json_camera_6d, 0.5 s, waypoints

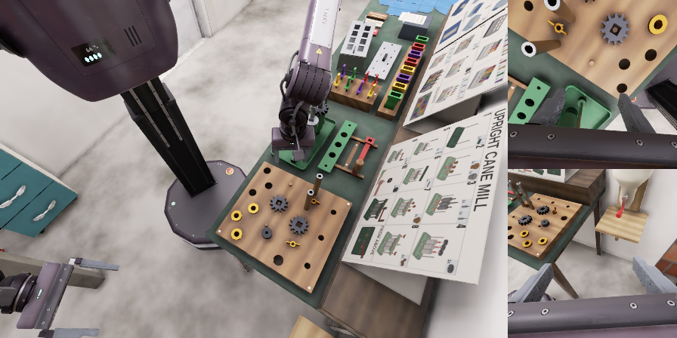R -320 274 516, 87 29 41, -5 86 -50, 110. L 113 -34 740, 9 50 86, -100 1 10, 72. Base. Camera 766, -9 -51 -86
{"right": {"position": [-0.320, 0.274, 0.516], "rotation": [0.498, -0.416, -0.761, -0.050, 0.862, -0.504], "gripper": 0.110}, "left": {"position": [0.113, -0.034, 0.740], "rotation": [-0.035, 0.864, -0.502, -0.995, 0.015, 0.095], "gripper": 0.072}, "base": [0.000, 0.000, 0.000]}

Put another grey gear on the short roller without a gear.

{"right": {"position": [-0.321, 0.274, 0.516], "rotation": [0.497, -0.416, -0.762, -0.050, 0.862, -0.504], "gripper": 0.110}, "left": {"position": [0.078, 0.098, 0.776], "rotation": [-0.175, 0.856, -0.486, -0.981, -0.108, 0.164], "gripper": 0.072}, "base": [0.000, 0.000, 0.000]}
